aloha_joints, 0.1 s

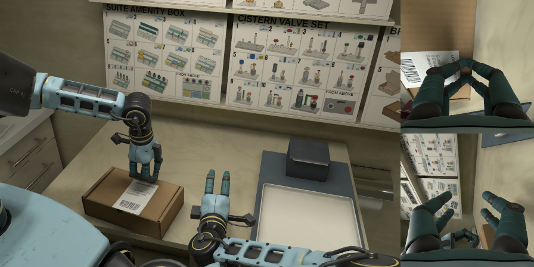R joints 96 68 -134 138 -36 -64 -63, 496 -182 112, 97 22 -9, -9 -2 -100, 52, tips 19 -34 131, 19 34 131, -19 35 131, -19 -34 131. L joints 109 15 -112 87 -75 73 67, 499 21 79, 10 -1 -99, 99 -1 10, 0, tips 18 3 130, 19 -6 129, -19 -5 129, -19 4 130. Torso joints 658. Base. Camera -126 -350 690, 79 28 -55, 35 -94 2
[1.905, 0.268, -1.949, 1.519, -1.316, 1.268, 1.164, 0.00, 0.018, 0.003, 0.130, 0.019, -0.006, 0.129, -0.019, -0.005, 0.129, -0.019, 0.004, 0.130, 1.679, 1.188, -2.336, 2.411, -0.630, -1.109, -1.107, 0.46, 0.019, -0.034, 0.131, 0.019, 0.034, 0.131, -0.019, 0.035, 0.131, -0.019, -0.034, 0.131, 0.658, 0.000, 0.000, 0.000]

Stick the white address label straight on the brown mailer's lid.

[1.898, 0.263, -1.954, 1.510, -1.321, 1.265, 1.161, 0.00, 0.019, -0.025, 0.110, 0.019, 0.032, 0.098, -0.019, 0.033, 0.097, -0.019, -0.036, 0.096, 1.679, 1.186, -2.334, 2.409, -0.627, -1.108, -1.107, 0.47, 0.019, -0.034, 0.131, 0.019, 0.034, 0.131, -0.019, 0.035, 0.131, -0.019, -0.034, 0.131, 0.658, 0.000, 0.000, 0.000]
